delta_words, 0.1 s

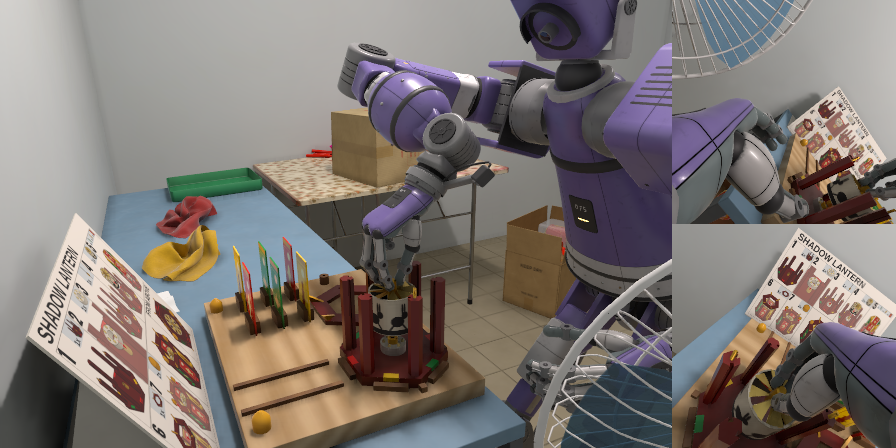R 67 319 669, -4 100 -5, -93 -5 -37, 5, tips 15 35 124, 24 55 126, 6 56 125, -10 43 56. L 252 373 547, -83 7 55, 55 -11 83, 70, tips 15 -4 124, 21 -89 126, 4 -89 125, -12 -90 122. Base. Camera 486, -2 32 95, 100 5 0

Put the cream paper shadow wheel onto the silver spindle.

R down 6 close 5t501512496i498492497m500494497r500500500 L close 1t500500500i500501500m500500500r500500500 B500500500
